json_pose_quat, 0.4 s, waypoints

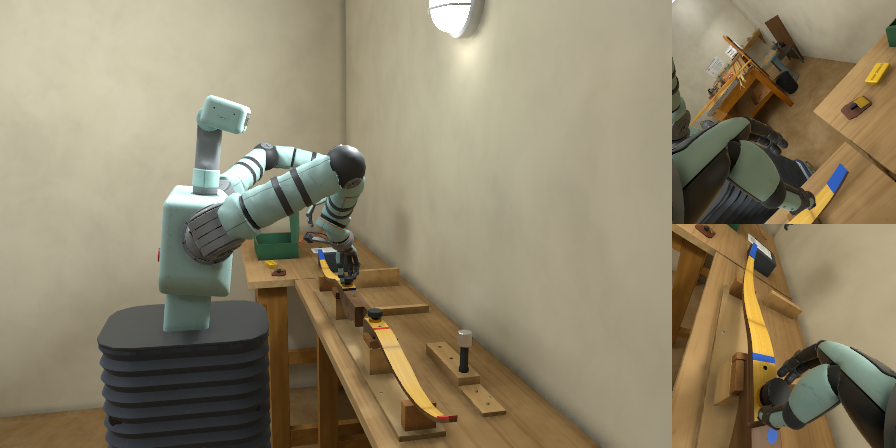R 410 58 137, 0 0 -100, 63 78 0, 40, tips 13 13 105, 17 65 105, 3 66 105. L 409 476 217, 1 0 -100, 100 -1 1, 58, tips 13 -4 105, 17 -74 105, 3 -75 106. Base. Camera 88 -1505 583, 18 97 -18, 98 -19 -1
{"right": {"position": [0.410, 0.058, 0.137], "rotation": [0.002, 0.335, 0.942, 0.000], "gripper": 0.040, "thumb": [0.013, 0.013, 0.105], "index": [0.017, 0.065, 0.105], "middle": [0.003, 0.066, 0.105]}, "left": {"position": [0.409, 0.476, 0.217], "rotation": [0.002, 0.712, 0.702, 0.005], "gripper": 0.058, "thumb": [0.013, -0.004, 0.105], "index": [0.017, -0.074, 0.105], "middle": [0.003, -0.075, 0.106]}, "base": [0.000, 0.000, 0.000]}

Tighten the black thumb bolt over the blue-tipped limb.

{"right": {"position": [0.410, 0.057, 0.137], "rotation": [-0.002, 0.338, 0.941, -0.003], "gripper": 0.027, "thumb": [0.013, 0.020, 0.105], "index": [0.018, 0.059, 0.105], "middle": [0.003, 0.059, 0.105]}, "left": {"position": [0.409, 0.476, 0.218]}}
